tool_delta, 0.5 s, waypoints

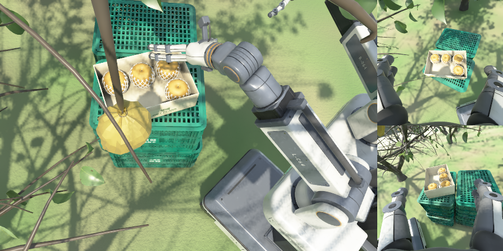R 378 800 869, -89 34 -29, -27 12 96, 126, tips 0 -75 146, 12 74 147, -12 74 147. L 56 642 507, -45 63 63, 88 20 43, 126, tips 0 92 133, 12 -90 136, -12 -90 136. Camera 1847, 11 91 39, 99 -12 0

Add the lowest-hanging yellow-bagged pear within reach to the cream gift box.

R500499500 L512471412545488452500t500501500i500498499m500498499
